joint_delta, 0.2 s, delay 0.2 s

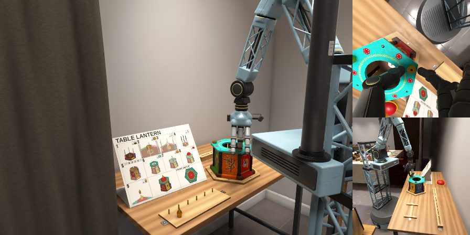R joints -4 23 11 139 -14 19 -123, 471 99 983, 0 0 -100, -87 50 0, 30, tips 0 -28 176, 30 124 157, 0 26 178, -30 117 164. Torso joints 601. Base. Camera -551 699 1377, 94 -26 -21, -27 -96 -2

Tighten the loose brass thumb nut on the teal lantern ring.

R552509558501423503304476t500506499i500497503m500492498r500506495 B500500500
